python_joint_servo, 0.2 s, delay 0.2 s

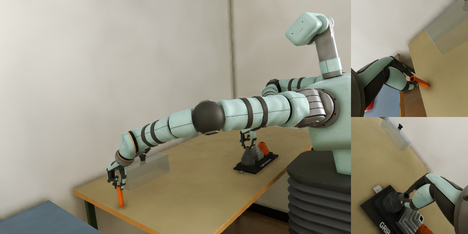R joints 94 36 -84 130 79 -111 144, 400 11 99, 1 3 -100, 98 17 2, 8, tips 13 25 104, 13 52 105, 5 38 53. L joints 79 81 -88 62 107 -39 27, 627 556 80, 0 0 -100, -97 -26 0, 5, tips 13 -26 105, 13 -50 106, 5 -37 62. Torso joints 176. Base. Camera -160 1089 507, 66 -73 -20, -75 -66 -8
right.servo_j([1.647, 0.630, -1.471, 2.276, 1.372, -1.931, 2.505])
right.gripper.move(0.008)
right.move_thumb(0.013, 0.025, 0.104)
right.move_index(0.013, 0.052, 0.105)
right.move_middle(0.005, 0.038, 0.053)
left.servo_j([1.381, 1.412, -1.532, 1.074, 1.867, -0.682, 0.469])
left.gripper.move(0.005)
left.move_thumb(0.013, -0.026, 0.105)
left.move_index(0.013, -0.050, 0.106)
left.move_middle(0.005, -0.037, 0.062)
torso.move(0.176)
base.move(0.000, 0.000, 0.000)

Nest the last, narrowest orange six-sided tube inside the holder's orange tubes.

right.servo_j([1.609, 0.619, -1.475, 2.263, 1.335, -1.936, 2.496])
right.gripper.move(0.000)
right.move_thumb(0.013, 0.032, 0.102)
right.move_index(0.014, 0.045, 0.103)
left.servo_j([1.377, 1.408, -1.532, 1.068, 1.868, -0.680, 0.466])
left.gripper.move(0.000)
left.move_thumb(0.014, -0.037, 0.102)
left.move_index(0.014, -0.041, 0.103)
left.move_middle(0.005, -0.037, 0.056)
torso.move(0.177)
